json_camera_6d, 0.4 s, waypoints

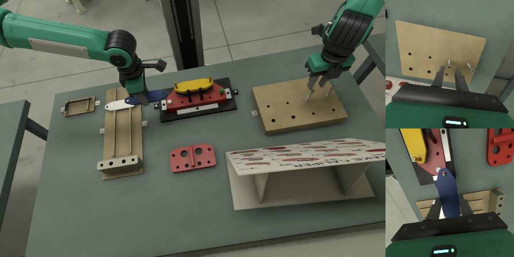R -162 -109 751, 10 46 88, 14 87 -47, 44. L 404 -146 721, 11 45 89, 98 -17 -4, 27. Base. Camera 1541, -11 -45 -89
{"right": {"position": [-0.162, -0.109, 0.751], "rotation": [0.985, -0.169, -0.030, 0.136, 0.874, -0.466], "gripper": 0.044}, "left": {"position": [0.404, -0.146, 0.721], "rotation": [-0.137, -0.877, 0.461, 0.984, -0.174, -0.038], "gripper": 0.027}, "base": [0.000, 0.000, 0.000]}

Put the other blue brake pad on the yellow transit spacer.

{"right": {"position": [-0.018, -0.190, 0.763], "rotation": [0.986, -0.164, -0.039, 0.127, 0.875, -0.467], "gripper": 0.030}, "left": {"position": [0.404, -0.146, 0.721], "rotation": [-0.137, -0.877, 0.461, 0.984, -0.173, -0.036], "gripper": 0.027}, "base": [0.000, 0.000, 0.000]}
